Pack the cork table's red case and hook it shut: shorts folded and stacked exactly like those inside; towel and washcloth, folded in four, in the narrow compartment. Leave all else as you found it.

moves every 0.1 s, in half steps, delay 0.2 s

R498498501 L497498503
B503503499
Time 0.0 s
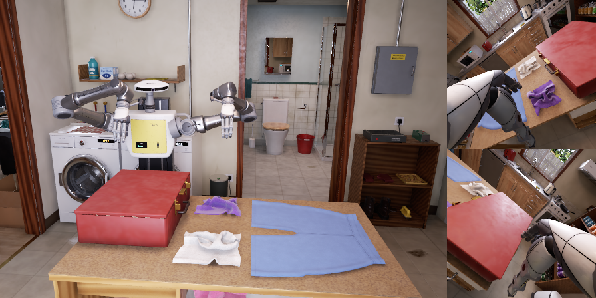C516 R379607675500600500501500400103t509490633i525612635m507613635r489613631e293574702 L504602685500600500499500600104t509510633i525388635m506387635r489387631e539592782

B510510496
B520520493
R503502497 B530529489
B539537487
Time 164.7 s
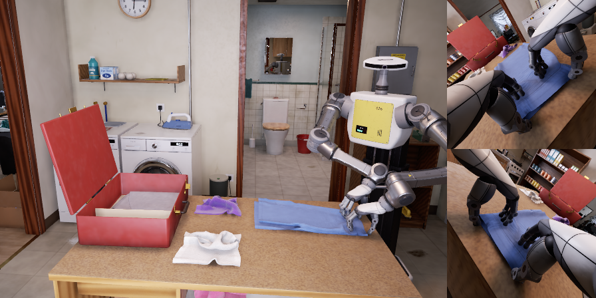C516 R651681610491599492406488469052t513516634i524584636m506586635r489584631e625612689 L647680582491599509592512463054t513485634i524414635m507414635r489416631e756612586

R499502502t503532490i499482495m500488497r500495500 Lt502473493i499515497m500510498r500504500
R501500502t500514496i499489498m500491499r500493500 L501500504t500486496i499511498m500509499r500507500
R501500504t498499502i500495500r500492500 L501500502499500502500t498497500i500505499m500506500r500508500
R501504504499500502500t497494504i500497501m500497501r500493500 Lt498504503i500501501m500504501r500507500
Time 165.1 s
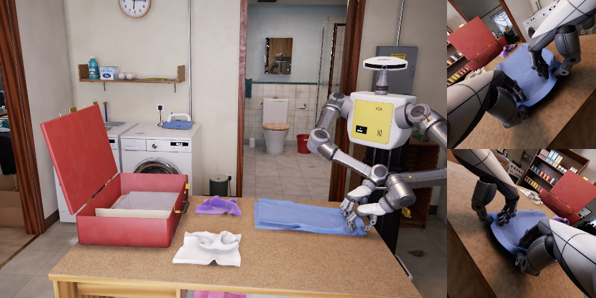C516 R650681610489599491406487469008t519547627i524569633m506574633r489577631e626612689 L647681582490599510592513463011t518455628i524431633m507425633r489422631e757612587

R499506502t497493503i500499501m500499501r500497500 L501502502501500502500t497507503i501499501m500501501r500503500
R499506502499500502500t497490503i500502501m500500501r500501500 L501504502501500502500t497510503i501497501m500500501r500499500
R501506502t497487503i501506501m500502501r500503500 L499504502501500502500t498513503i501495502m500499501r500497500
R501506502499500502500i501505501m500500501r500501500 L499504502t498509503r500499500
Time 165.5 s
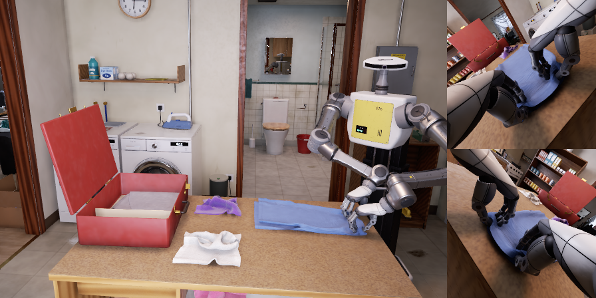C516 R650682610487599491406485469014t517540631i524568634m506572634r489572631e626612689 L647681582488599511592515463017t517462632i524431634m507427634r489427631e757613587

Rt498487503i501504501m500500501 L501506502499500502500t499505502r500503500
R501508502499500502500t498490503i500503501m500501501r500499500 L501508502501500502500t499499500i500502499m500501500r500505500
R503508503499500502500t498491503i500502501r500497500 L502508501501500502500t500491498i499507498m500503499r500505500
R503508505499500502500t499500501i499497500m500499500r500495500 L501506502501500502500t501484495i499511497m500506498
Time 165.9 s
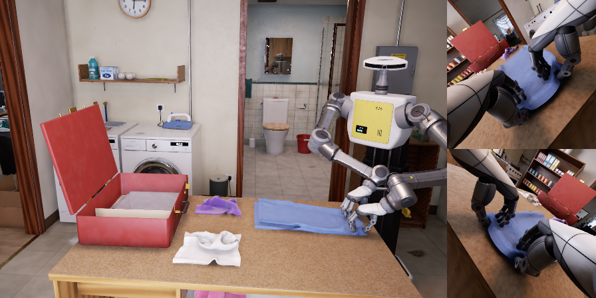C516 R650681610486598490406483470018t517537632i525573635m506572635r489573631e627612689 L647681583486598511591517463021t516465633i525427635m507426635r489428631e758613587

R503508503499500502500t500511497i499490497m500494498r500495500 L501506502501500502500t502473489i498515495m499509497
R501506502499500504500t502522491i498483495m500490497 L499502502501500502500t503472486i498517494m499510497r500502500
R501506502499500504500t503530485i498479492m500488496r500497500 L501502502501500502500t501479489i499516494m500509497r500502500
R503504505499500504500t502526486i498481493m500489496r500497500 L501504502501500504500t501479489r500502500
